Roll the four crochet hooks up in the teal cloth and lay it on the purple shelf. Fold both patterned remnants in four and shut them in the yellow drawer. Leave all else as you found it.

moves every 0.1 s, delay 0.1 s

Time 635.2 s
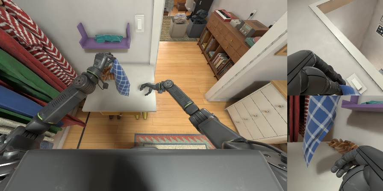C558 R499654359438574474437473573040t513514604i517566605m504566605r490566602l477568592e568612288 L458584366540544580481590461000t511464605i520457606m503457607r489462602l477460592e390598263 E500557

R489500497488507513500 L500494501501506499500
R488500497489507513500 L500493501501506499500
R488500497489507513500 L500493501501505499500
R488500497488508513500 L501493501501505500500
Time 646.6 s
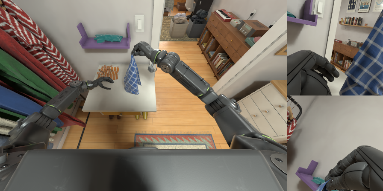C558 R486578369430560539463424553000t512536605i520543606m504542607r490538602l477540592e583596298 L441636361585552488471527408041t513487604i517434605m504434605r489434602l477432592e397597276 E500557

hold
L501500499500500500500
hold
R501501499
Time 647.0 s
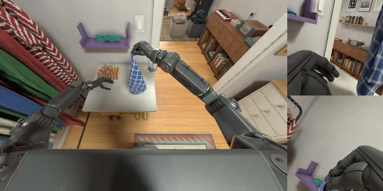C558 R486578368430560539463423552000t512536605i520543606m504542607r490538602l477540592e583596298 L441637361585551487471526408041t513487604i517434605m504434605r489434602l477432592e397598276 E500557

hold
hold
hold
hold
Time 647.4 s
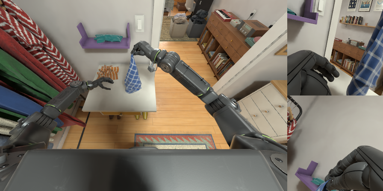C558 R486578369430560539463423552000t512536605i520543606m504542607r490538602l477540592e583596298 L441637361585551487471526408041t513487604i517434605m504434605r489434602l477432592e397598276 E500557

hold
hold
R501500498
hold
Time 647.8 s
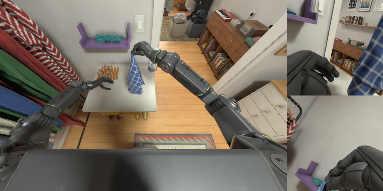C558 R486578369430560539463423552000t512536605i520543606m504542607r490538602l477540592e583596298 L441637361585551487471526408041t513487604i517434605m504434605r489434602l477432592e397598276 E500557

hold
hold
hold
hold
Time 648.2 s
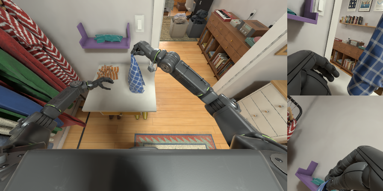C558 R486578368430560539463423552000t512536605i520543606m504542607r490538602l477540592e583596298 L441637361585551487471526408041t513487604i517434605m504434605r489434602l477432592e397598276 E500557

hold
hold
hold
hold
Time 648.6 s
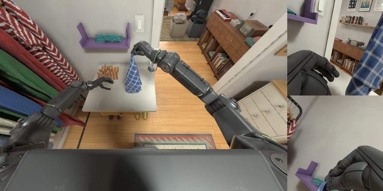C558 R486578368430560539463423552000t512536605i520543606m504542607r490538602l477540592e583596298 L441637361585551487471526408041t513487604i517434605m504434605r489434602l477432592e397598276 E500557

hold
hold
hold
hold
